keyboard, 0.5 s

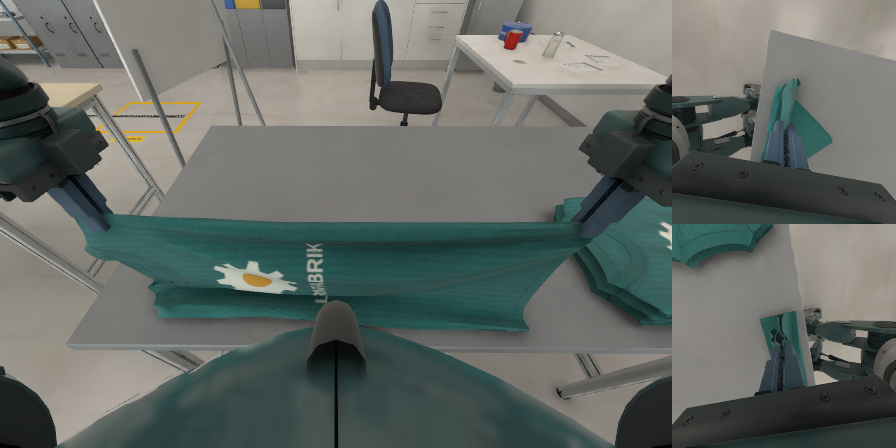R 316 240 211, -1 100 -10, -1 -10 -100, 5. L -305 241 221, 0 100 -8, 1 8 100, 4. Base. Head 0 49. Camera 1261, 0 75 66, 100 0 0

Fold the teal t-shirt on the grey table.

R> d1 f17 w38 k4 L> d1 f17 w39 k4 x4
